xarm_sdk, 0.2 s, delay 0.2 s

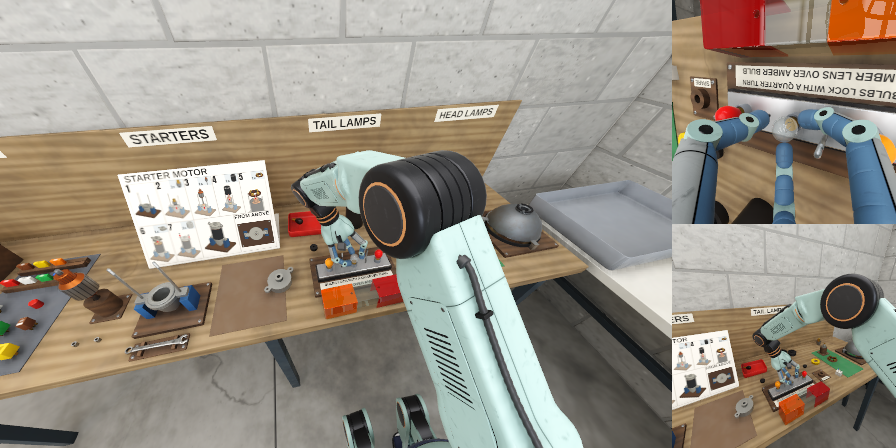R 464 48 75, -25 -42 -88, 43 76 -48, 33, tips 0 -25 146, 21 12 146, -21 13 146. Base. Camera 61 192 615, 71 -16 -69, -22 -98 0
arm.set_servo_cartesian([464.3, 48.4, 74.7, -151.1, -0.4, 150.2])
arm.set_gripper_position(198)
arm.move_thumb(0.0, -24.7, 146.4)
arm.move_index(21.2, 11.7, 146.0)
arm.move_middle(-21.2, 12.7, 146.2)
base.move(0.0, 0.0, 0.0)

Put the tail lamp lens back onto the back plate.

arm.set_servo_cartesian([463.3, 48.7, 123.6, -151.9, 0.4, 149.1])
arm.set_gripper_position(250)
arm.move_thumb(0.0, -31.7, 146.4)
arm.move_index(27.2, 15.7, 146.0)
arm.move_middle(-27.2, 15.7, 146.2)
base.move(0.0, -0.1, 0.0)
